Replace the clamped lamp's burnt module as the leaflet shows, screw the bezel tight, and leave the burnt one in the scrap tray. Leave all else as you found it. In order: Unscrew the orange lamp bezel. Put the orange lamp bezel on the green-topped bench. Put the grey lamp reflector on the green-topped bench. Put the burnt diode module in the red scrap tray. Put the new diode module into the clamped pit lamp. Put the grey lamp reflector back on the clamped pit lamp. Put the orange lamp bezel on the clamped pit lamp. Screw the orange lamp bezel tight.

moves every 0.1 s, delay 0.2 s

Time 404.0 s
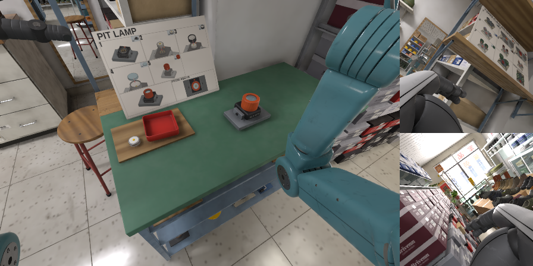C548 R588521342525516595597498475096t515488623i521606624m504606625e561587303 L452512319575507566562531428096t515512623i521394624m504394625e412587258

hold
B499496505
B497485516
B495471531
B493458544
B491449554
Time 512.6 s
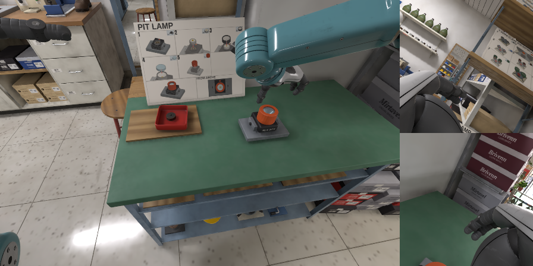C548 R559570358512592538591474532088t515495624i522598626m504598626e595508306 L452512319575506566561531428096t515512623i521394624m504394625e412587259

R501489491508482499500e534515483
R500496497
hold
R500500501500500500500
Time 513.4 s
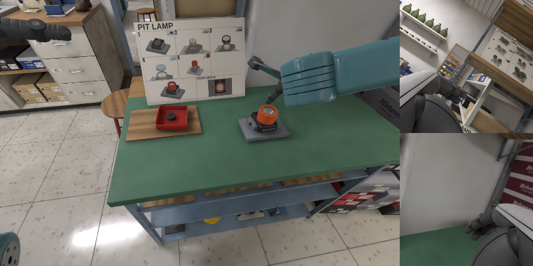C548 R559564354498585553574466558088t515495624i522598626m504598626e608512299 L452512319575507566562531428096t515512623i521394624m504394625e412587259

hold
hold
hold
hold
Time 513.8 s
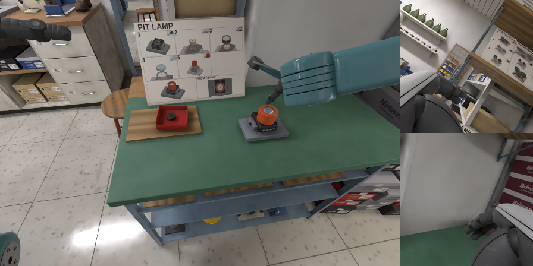C548 R559564354498585553574466558088t515495624i522598626m504598626e608512299 L452512319575507566562531428096t515512623i521394624m504394625e412587259

hold
hold
hold
hold
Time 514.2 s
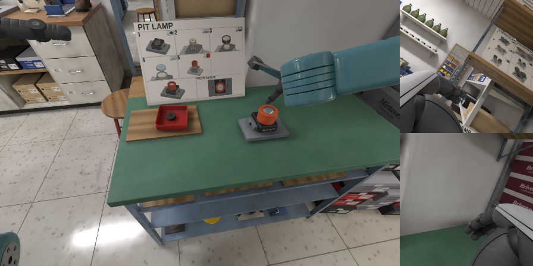C548 R559564354498585553574466558088t515495624i522598626m504598626e608512299 L452512319575507566562531428096t515512623i521394624m504394625e412587259

done
